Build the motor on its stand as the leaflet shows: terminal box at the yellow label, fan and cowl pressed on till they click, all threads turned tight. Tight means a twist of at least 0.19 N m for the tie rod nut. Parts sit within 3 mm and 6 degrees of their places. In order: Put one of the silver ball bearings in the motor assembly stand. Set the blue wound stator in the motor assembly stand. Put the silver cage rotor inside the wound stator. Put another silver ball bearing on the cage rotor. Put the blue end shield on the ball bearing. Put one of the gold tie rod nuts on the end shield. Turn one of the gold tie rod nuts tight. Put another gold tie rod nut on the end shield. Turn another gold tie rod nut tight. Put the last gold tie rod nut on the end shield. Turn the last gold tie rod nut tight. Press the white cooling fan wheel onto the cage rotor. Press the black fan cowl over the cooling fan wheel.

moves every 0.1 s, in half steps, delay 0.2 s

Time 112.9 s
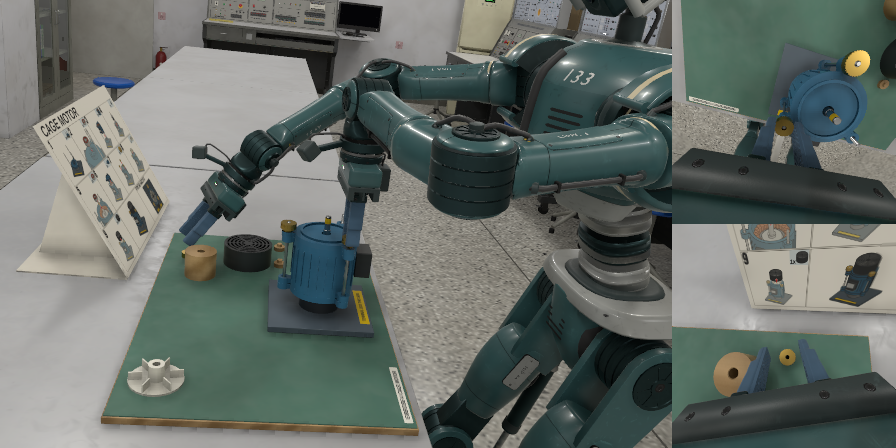C521 R444623539443579480465499594041e531548591 L519596489501600499510501600024e543544417

L500500500500612500500
L500500500500612500500
L500500500500610500500
L500500500500612500500
L500500500500612500500
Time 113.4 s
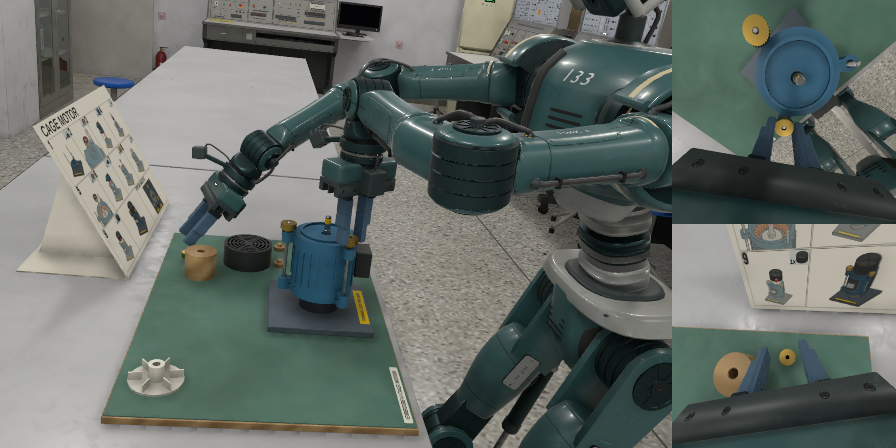C521 R444623539443579480465499594041e531548591 L519596489501600499591500541024e543543417

L500500500500612500500
L502500500500612500500
L502500500500612500500
L502500500500612498500
L502500500500610498500
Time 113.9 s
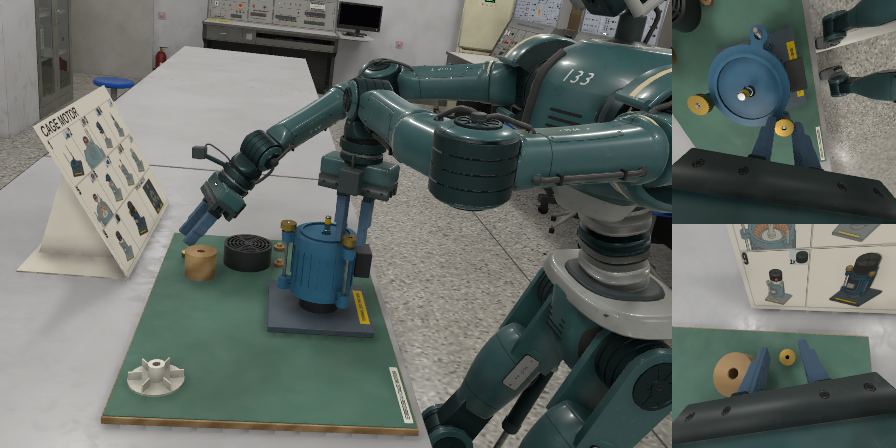C521 R444623539443579480465499594041e531548591 L519596489500600499587499451024e543542417

L502500500500610500500
L502500500500612500500
L502500500500612500500
L502500500500610500500
L502500500500604500500
